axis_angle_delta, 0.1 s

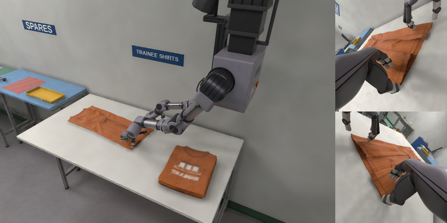R 592 -114 841, 7 0 -100, 87 49 5, 55, tips 15 12 125, 24 82 126, 5 82 125, -14 82 121, -35 82 109. L 601 108 841, 7 0 -100, -83 56 -6, 55, tips 15 -12 125, 24 -81 125, 5 -82 125, -14 -82 122, -35 -82 110. Base. Camera -215 1105 1900, 40 -75 -53, -88 -48 2

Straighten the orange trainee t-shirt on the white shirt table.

right position: 0.0 0.0 -0.2; gripper: 5.5; thumb: 0.0 0.0 0.0; index: 0.0 0.0 0.0; middle: 0.0 0.1 0.0; ring: 0.0 0.0 0.0; little: 0.0 0.1 0.0
left position: 0.0 0.0 -0.2; thumb: 0.0 0.0 0.0; index: 0.0 0.0 0.0; ring: 0.0 0.0 0.0; little: 0.0 0.0 0.0
base: 0.0 0.0 0.0
